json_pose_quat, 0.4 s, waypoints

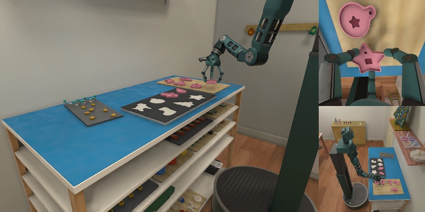R 421 -108 845, 0 -1 -100, -52 -86 1, 70, tips 0 -43 153, 36 21 152, -38 22 153. Base. Camera -125 1043 1115, 61 -71 -34, -76 -65 -1
{"arm": {"position": [0.421, -0.108, 0.845], "rotation": [0.004, 0.964, -0.268, 0.002], "gripper": 0.070, "thumb": [0.000, -0.043, 0.153], "index": [0.036, 0.021, 0.152], "middle": [-0.038, 0.022, 0.153]}, "base": [0.000, 0.000, 0.000]}

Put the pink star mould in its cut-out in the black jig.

{"arm": {"position": [0.397, 0.040, 0.845], "rotation": [0.000, 0.923, -0.385, -0.001], "gripper": 0.055, "thumb": [0.000, -0.037, 0.152], "index": [0.031, 0.017, 0.151], "middle": [-0.032, 0.017, 0.152]}}
